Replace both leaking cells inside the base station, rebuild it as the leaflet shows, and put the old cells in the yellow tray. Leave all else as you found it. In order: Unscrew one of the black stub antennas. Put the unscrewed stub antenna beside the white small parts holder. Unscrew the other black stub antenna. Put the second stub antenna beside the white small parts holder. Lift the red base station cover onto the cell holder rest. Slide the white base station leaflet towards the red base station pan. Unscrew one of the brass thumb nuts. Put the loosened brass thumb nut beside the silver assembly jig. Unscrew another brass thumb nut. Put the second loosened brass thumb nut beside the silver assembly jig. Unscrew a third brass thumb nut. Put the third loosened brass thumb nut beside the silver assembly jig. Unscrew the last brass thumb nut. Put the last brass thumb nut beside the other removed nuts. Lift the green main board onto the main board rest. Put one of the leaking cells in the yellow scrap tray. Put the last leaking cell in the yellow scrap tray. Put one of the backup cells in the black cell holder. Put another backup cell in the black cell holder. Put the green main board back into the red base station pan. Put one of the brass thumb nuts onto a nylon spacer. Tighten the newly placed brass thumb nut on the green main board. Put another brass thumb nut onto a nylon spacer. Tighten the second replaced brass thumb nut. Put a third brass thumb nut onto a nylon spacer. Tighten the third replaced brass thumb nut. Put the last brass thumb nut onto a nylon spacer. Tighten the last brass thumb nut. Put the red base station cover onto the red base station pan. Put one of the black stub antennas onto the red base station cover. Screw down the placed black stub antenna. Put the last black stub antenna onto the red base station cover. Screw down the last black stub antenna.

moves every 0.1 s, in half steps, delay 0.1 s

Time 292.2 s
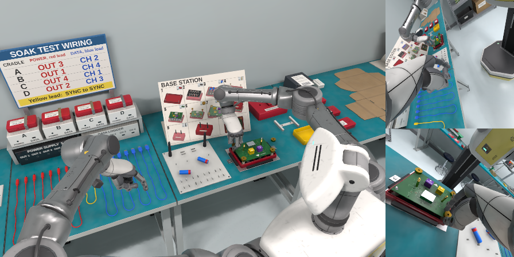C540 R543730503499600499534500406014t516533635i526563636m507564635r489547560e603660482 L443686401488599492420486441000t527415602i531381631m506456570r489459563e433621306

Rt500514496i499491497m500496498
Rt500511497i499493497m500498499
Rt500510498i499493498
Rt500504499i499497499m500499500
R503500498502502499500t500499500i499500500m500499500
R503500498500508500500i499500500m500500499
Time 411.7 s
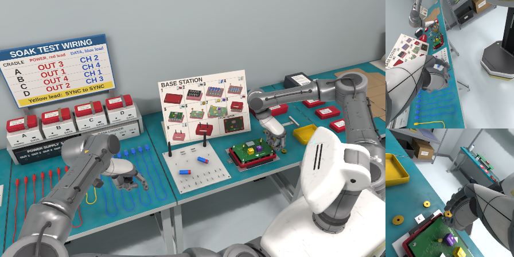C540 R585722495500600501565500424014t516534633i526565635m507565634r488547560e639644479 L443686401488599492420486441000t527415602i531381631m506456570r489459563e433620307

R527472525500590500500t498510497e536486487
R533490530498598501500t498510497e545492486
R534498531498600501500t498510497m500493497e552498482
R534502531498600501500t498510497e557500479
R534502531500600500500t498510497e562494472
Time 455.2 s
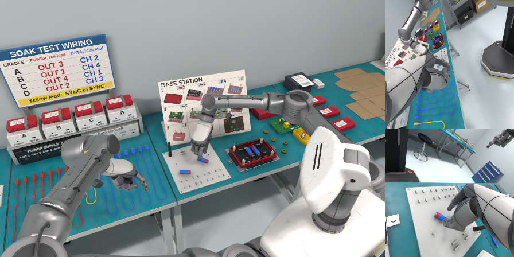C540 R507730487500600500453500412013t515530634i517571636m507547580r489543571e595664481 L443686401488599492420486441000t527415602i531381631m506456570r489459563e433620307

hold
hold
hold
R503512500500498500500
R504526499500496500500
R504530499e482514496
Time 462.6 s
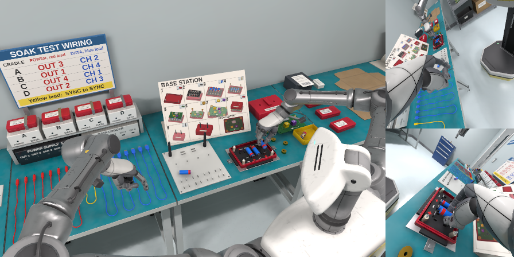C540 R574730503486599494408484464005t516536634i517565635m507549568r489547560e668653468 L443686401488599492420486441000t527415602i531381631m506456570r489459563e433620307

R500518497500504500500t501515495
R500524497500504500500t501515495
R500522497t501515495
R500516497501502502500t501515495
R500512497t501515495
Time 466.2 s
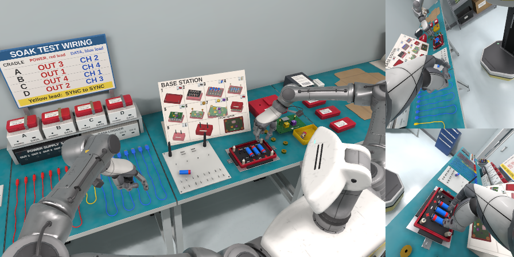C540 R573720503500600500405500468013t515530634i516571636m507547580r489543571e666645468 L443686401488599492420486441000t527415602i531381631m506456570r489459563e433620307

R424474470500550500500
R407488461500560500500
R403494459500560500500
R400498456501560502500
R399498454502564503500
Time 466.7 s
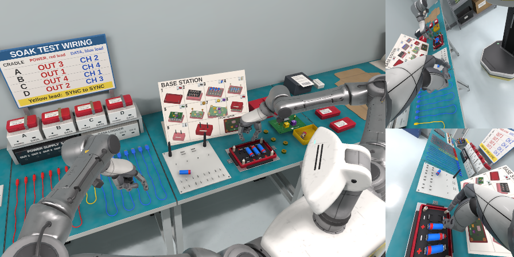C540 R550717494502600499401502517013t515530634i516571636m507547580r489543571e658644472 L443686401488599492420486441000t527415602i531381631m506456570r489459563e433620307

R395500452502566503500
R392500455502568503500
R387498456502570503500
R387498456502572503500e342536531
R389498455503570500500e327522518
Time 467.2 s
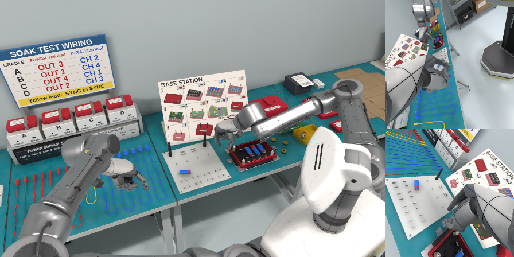C540 R522717484500600499429501571013t515530634i516571636m507547580r489543571e628654482 L443686401488599492420485441000t527415602i531381631m506456570r489459563e433620307

R392498455503570500500e319518501
R392498455503570500500e315516484
R393500456503568500500e315514464
R404508458502562499500
R422520464502550499500
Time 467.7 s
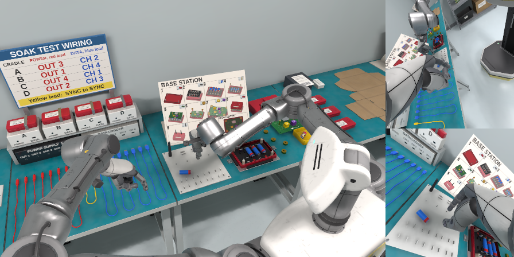C540 R495717473500600499482501598013t515530634i516571636m507547580r489543571e584658478 L443686401488599492420486441000t527415602i531381631m506456570r489459563e433620307

R452540477502534499500
R479554489503516500500
R496556495503506500500
R502544499
R502526499
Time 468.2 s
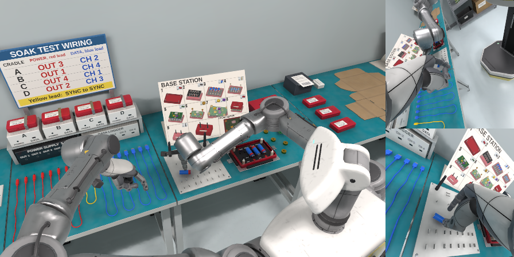C540 R488729470500600500498500600013t515530634i516571636m507547580r489543571e572667472 L443686401488599492420486441000t527415602i531381631m506456570r489459563e433620307

R502512499
hold
hold
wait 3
R504498499
R506496501
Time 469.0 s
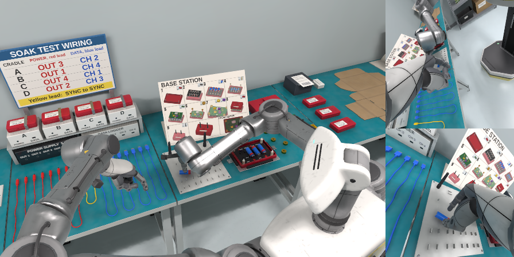C540 R487731470500600501498499600013t515530634i516571636m507547580r489543571e572668472 L443686401488599492420486441000t527415602i531381631m506456570r489459563e433620307

hold
R503498500
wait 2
R503506500e496502498
R503520500498500501500e496508498
R503528500
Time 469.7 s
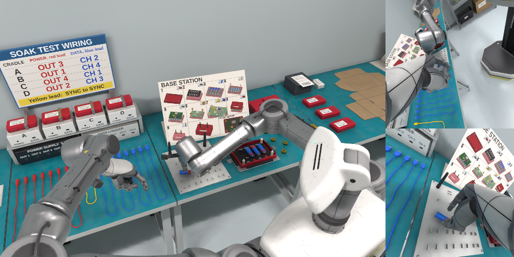C540 R488732470500600500498500600013t515530634i516571636m507547580r489543571e573668472 L443686401488599492420486441000t527415602i531381631m506456570r489459563e433620307

R503528500
R502522499
R503520498
R504514499
hold
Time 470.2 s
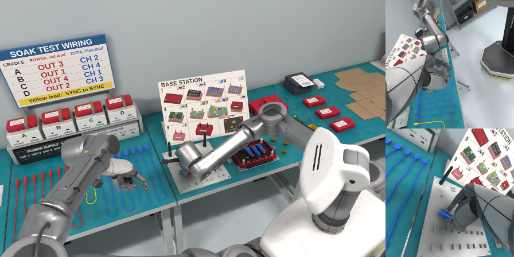C540 R488738470500600500498500600013t515530634i516571636m507547580r489543571e573672472 L443686401488599492420486441000t527415602i531381631m506456570r489459563e433620307

hold
Ri500499500
Rt500503500i500496500
Rt501504500i501495500
Ri501494500
Rt501503501i501494500
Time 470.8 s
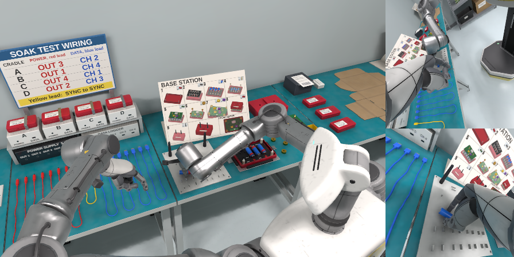C540 R488739471500600500498500600008t516533634i517567636m507547580r489543571e573672472 L443686401488599492420486441000t527415602i531381631m506456570r489459563e433620307

Rt500503501i500494500
R502500499t500501500i500497499
Rt500506497i501492497m500500499r500500499
Rt501512496i502488496m500500496r500500497
Rt501515495i502486495
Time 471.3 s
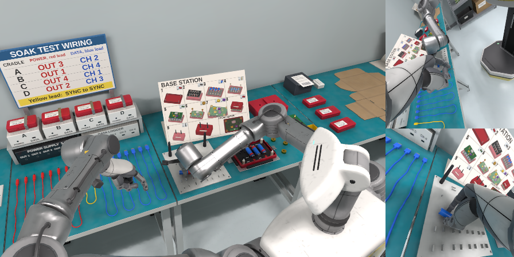C540 R488739471500600500498500600006t516534634i517563636m507547579r489543570e573672472 L443686401488599492420486441000t527415602i531381631m506456570r489459563e433620307

Rt501514496m500500496r500500497
Rt501515496i502486495m500500497r500500497
Rt501515496m500500497r500500497
R502498499500498500500t501515496m500500497r500500497
Rt501515495m500500497r500501497
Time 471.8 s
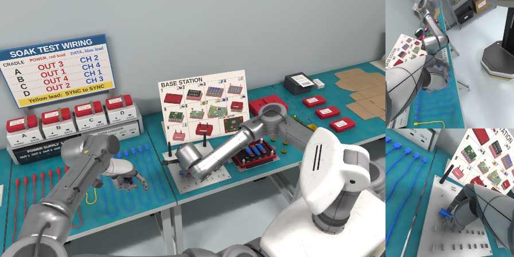C540 R488739471500600500498500600005t516534634i517563635m507547574r489544565e573672472 L443686401488599492420486441000t527415602i531381631m506456570r489459563e433620307

R503494500t501514495m500500497r500501497
R503488500t501514495m500500497r500501497
R503478500t501514496m500500497r500501498
R503472498t501514496m500501497
R503468498t501514496r500502499
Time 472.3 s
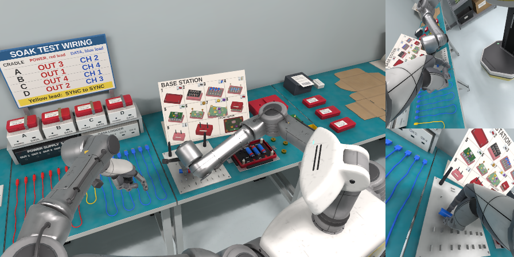C540 R488735471500600500497500600005t516534634i517563635m507548569r489545561e573670472 L443686401488599492420486441000t527415602i531381631m506456570r489459563e433620307

R502470499t501515496
R503478500t501515496
Rt501515496
Rt501515496
Rt501515495
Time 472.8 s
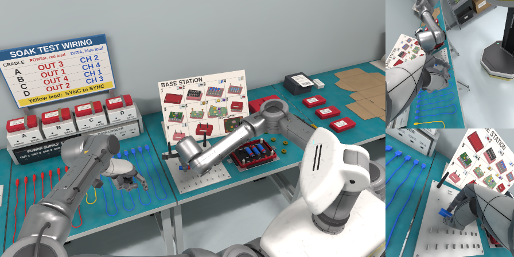C540 R488731471500600500497500600005t516534634i517563635m507549568r489547560e573668473 L443686401488599492420486441000t527415602i531381631m506456570r489459563e433620307

Rt501515495
R502480499t501514495e500484500
R503456500t501514496e498470501
R514436505499492498500t501514496e517458509
R533432510498476497500t501515496 Le499502506
R563448522498450497500t501515496e596458539
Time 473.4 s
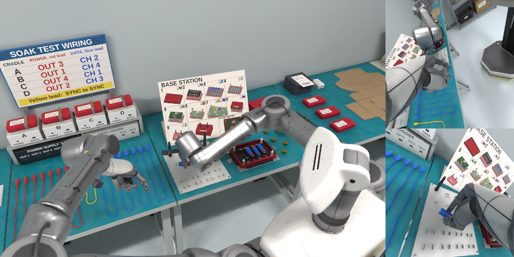C540 R489722471501600499493501600006t516534634i517563635m507549568r489547560e578660475 L443686401488599492420486441000t527415602i531381631m506456570r489459563e433619307

R593478535495424494500t501515496
R611492543492408493500t501515495
R619502542492402493500t501515495
R616502542494402492500t501514495e675476506
R616502542494402492500t501514496e657464490
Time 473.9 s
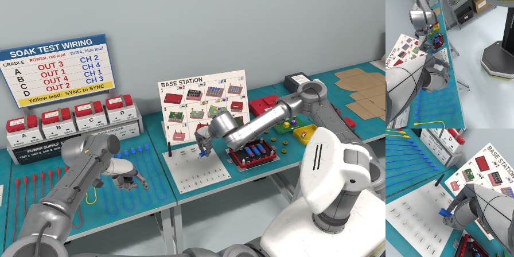C540 R514718480508600499429506570005t516534634i517563635m507549568r489547560e620654483 L443686401488599492420486441000t527415602i531381631m506456570r489459563e433620307

R610500541492406493500t501514496
R606500539492412493500t501515496
R602502540492416493500t501515496
R601506538492416493500t501515496
R587514531494424495500t500515495
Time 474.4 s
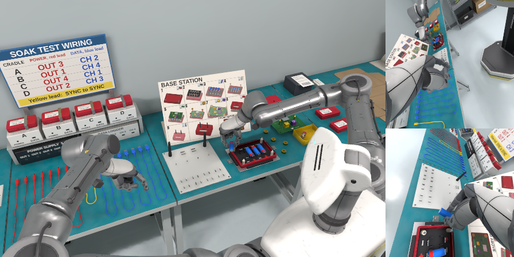C540 R542719491514599503401514496005t516534634i517563635m507549568r489547560e646646477 L443686401488599492420486441000t527415602i531381631m506456570r489459563e433620307

R560534519495448496500t500515495
R533550510496472498500t500515495
R512550503t500514496
R504534499t500514496
R502516499500500497500t500514496
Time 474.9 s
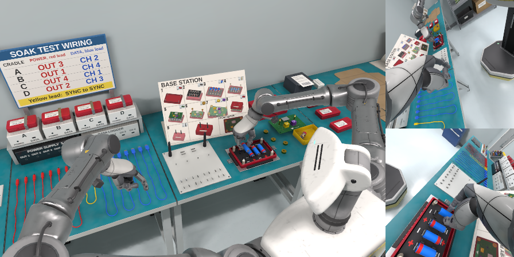C540 R553727495514599505408515464005t516534634i517563635m507549568r489547560e648650477 L443686401488599492420486441000t527415602i531381631m506456570r489459563e433620307

Rt500515495
Rt500515495
Rt500515495
Rt500514496
Rt500514496
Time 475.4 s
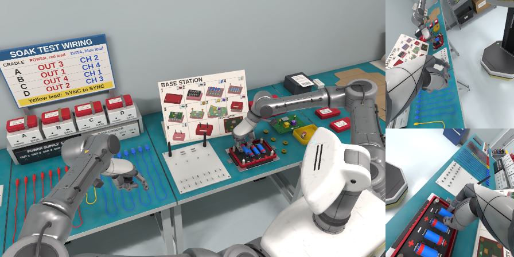C540 R553730495515599505408516464005t516534634i517563635m507549568r489547560e647651478 L443686401488599492420486441000t527415602i531381631m506456570r489459563e433620307

Rt500514496
Rt500515495
Rt500515495
Rt500515495
R500498497t500514496
Rt500514496
Rt500514496
Rt500515496
Rt500515496
R502500499t500515495
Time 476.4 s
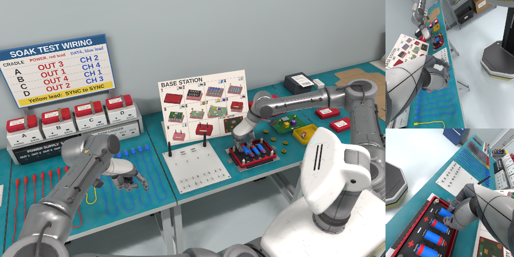C540 R553730495515599505408516464005t516534634i517563635m507549568r489547560e647651478 L443686401488599492420486441000t527415602i531381631m506456570r489459563e433620307

R502510499501502502500t500515495e494500502
R500522500t500515495
R499524498500502503500t500514496
R502520499500502503500t500514496
R502514499501502502500t500514496
